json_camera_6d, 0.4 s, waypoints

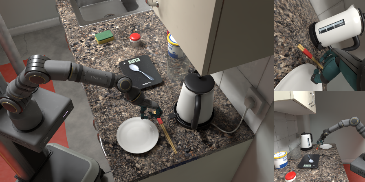R 62 121 1209, 6 87 49, 100 -6 -2, 16, tips 14 19 90, 14 60 91, 5 37 62. Camera 1055, -4 -65 -76
{"arm": {"position": [0.062, 0.121, 1.209], "rotation": [-0.016, -0.491, 0.871, 0.998, -0.062, -0.017], "gripper": 0.016, "thumb": [0.014, 0.019, 0.090], "index": [0.014, 0.060, 0.091], "middle": [0.005, 0.037, 0.062]}}

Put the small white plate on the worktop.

{"arm": {"position": [0.091, 0.111, 1.241], "rotation": [-0.266, -0.296, 0.917, 0.943, -0.278, 0.184], "gripper": 0.016, "thumb": [0.014, 0.019, 0.090], "index": [0.014, 0.060, 0.091], "middle": [0.005, 0.037, 0.063]}}
